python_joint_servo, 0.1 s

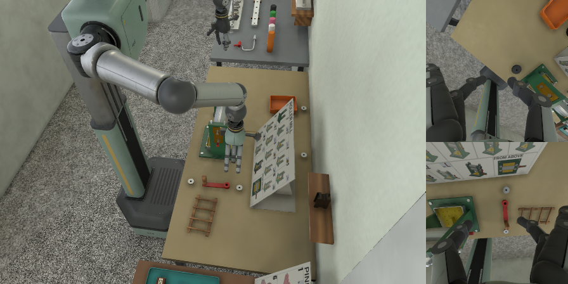R joints 95 31 -127 95 -56 1 -117, 521 -209 221, 0 -2 -100, 0 -100 2, 82, tips 0 -55 145, 23 102 130, 0 45 146, -23 102 129. L joints 109 73 -122 125 -75 -3 -91, 392 364 324, 0 -1 -100, 63 -78 0, 38, tips 0 29 145, 23 -100 131, 0 -27 147, -23 -103 129. Torso joints 923. Base. Camera 602 -990 1277, -13 61 -78, 99 15 -5
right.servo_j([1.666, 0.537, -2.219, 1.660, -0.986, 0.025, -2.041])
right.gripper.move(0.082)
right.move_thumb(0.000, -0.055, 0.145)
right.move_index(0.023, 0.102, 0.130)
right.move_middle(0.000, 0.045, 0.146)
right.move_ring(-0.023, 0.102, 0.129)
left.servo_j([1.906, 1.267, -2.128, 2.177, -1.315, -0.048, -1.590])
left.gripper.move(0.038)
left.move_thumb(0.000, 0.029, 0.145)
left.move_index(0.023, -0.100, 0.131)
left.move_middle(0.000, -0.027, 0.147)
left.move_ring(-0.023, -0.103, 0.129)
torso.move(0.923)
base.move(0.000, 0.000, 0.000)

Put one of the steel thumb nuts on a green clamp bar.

right.servo_j([1.507, 0.555, -2.148, 1.504, -0.968, -0.030, -2.184])
right.gripper.move(0.063)
right.move_thumb(0.000, -0.046, 0.144)
right.move_index(0.023, 0.102, 0.129)
right.move_middle(0.000, 0.033, 0.146)
right.move_ring(-0.023, 0.103, 0.130)
left.servo_j([1.911, 1.268, -2.126, 2.179, -1.320, -0.044, -1.589])
left.move_thumb(0.000, 0.028, 0.145)
left.move_index(0.023, -0.103, 0.128)
left.move_ring(-0.023, -0.104, 0.129)
torso.move(0.921)
